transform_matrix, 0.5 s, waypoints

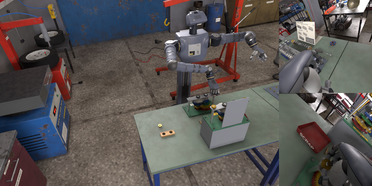R 533 34 147, 0 1 -100, 99 16 0, 13, tips 17 26 107, 17 65 109, 6 44 74, -10 40 66, -21 39 59. L 464 419 356, 28 -20 -94, -57 -82 1, 30, tips 16 -16 107, 16 -78 108, 6 -43 74, -10 -40 66, -22 -39 59. Base. Camera 1788 -723 1230, -80 7 -60, 15 98 -9
right matrix: -0.159 0.987 0.000 0.533 0.987 0.159 0.005 0.034 0.005 0.001 -1.000 0.147; gripper: 0.013; thumb: 0.017 0.026 0.107; index: 0.017 0.065 0.109; middle: 0.006 0.044 0.074; ring: -0.010 0.040 0.066; little: -0.021 0.039 0.059
left matrix: 0.772 -0.571 0.278 0.464 -0.535 -0.821 -0.200 0.419 0.342 0.006 -0.940 0.356; gripper: 0.030; thumb: 0.016 -0.016 0.107; index: 0.016 -0.078 0.108; middle: 0.006 -0.043 0.074; ring: -0.010 -0.040 0.066; little: -0.022 -0.039 0.059
base: 0.000 0.000 0.000

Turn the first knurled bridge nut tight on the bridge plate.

right matrix: -0.160 0.987 -0.003 0.532 0.987 0.160 0.004 0.034 0.004 -0.002 -1.000 0.146; gripper: 0.000; thumb: 0.020 0.049 0.096; index: 0.022 0.044 0.096; middle: 0.006 0.044 0.069; ring: -0.010 0.040 0.061; little: -0.020 0.039 0.055
left matrix: 0.773 -0.571 0.277 0.464 -0.535 -0.821 -0.200 0.419 0.342 0.006 -0.940 0.356; thumb: 0.016 -0.015 0.107; index: 0.016 -0.079 0.108
